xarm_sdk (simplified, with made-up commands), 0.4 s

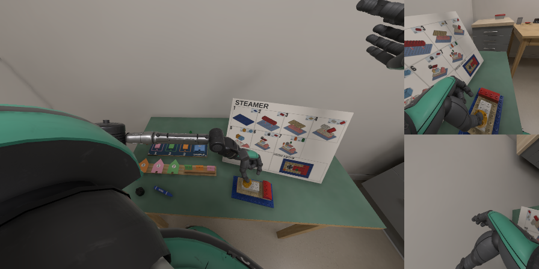R 551 -36 535, 58 80 15, 80 -53 -27, 96, tips 15 -12 123, 21 106 124, 4 106 125, -13 107 122, -28 104 102. L 392 34 82, -23 -43 -87, -89 45 1, 26, tips 19 -18 124, 16 -75 125, 6 -43 74, -10 -40 66, -21 -39 60. Base. Head 34 44. Camera 95 47 578, 55 40 -73, 56 -83 -4
right.set_servo_cartesian([551.3, -35.7, 534.5, -62.0, -71.9, -62.7])
right.set_gripper_position(850)
right.move_thumb(15.0, -12.0, 123.1)
right.move_index(21.1, 105.6, 124.2)
right.move_middle(4.0, 106.3, 125.3)
right.move_ring(-12.5, 106.7, 121.6)
right.move_little(-28.1, 104.4, 102.2)
left.set_servo_cartesian([392.0, 33.7, 82.4, 179.1, -29.5, -116.1])
left.set_gripper_position(232)
left.move_thumb(19.0, -17.7, 123.9)
left.move_index(15.6, -74.7, 125.5)
left.move_middle(5.8, -43.2, 73.9)
left.move_ring(-10.1, -40.4, 65.8)
left.move_little(-21.2, -38.8, 59.7)
base.move(0.0, 0.0, 0.0)
head.move(34.1, 43.9)

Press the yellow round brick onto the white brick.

right.set_servo_cartesian([553.1, -36.8, 534.1, -62.1, -71.8, -62.6])
left.set_servo_cartesian([362.0, 47.9, 97.7, 179.6, -29.2, -116.1])
left.set_gripper_position(221)
left.move_thumb(13.2, -18.6, 124.7)
left.move_index(15.9, -74.5, 125.5)
left.move_middle(5.7, -43.1, 73.9)
left.move_ring(-10.1, -40.6, 65.6)
left.move_little(-20.9, -38.7, 59.8)
base.move(-0.1, -0.2, 0.0)
